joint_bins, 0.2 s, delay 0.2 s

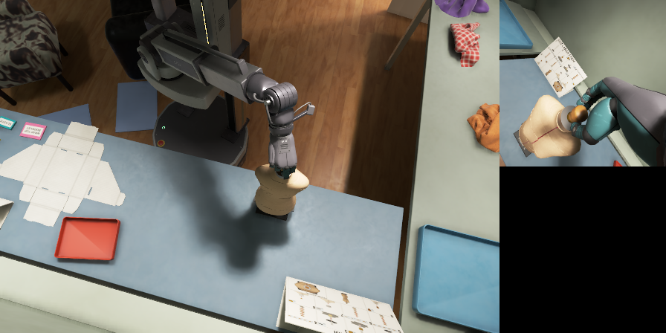R joints -75 118 203 -21 -87 31, 283 667 1243, 1 -1 -100, 77 64 0, 33, tips 15 22 122, 24 70 123, 7 71 122, -8 29 69, -17 31 61. Torso joints 627. Base. Camera 635 755 2178, -29 -18 -94, -52 86 0

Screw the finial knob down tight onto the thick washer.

143 126 140 187 118 40 86 128 131 129 127 124 128 128 126 129 128 129 133 128 130 133 128 128 128 128
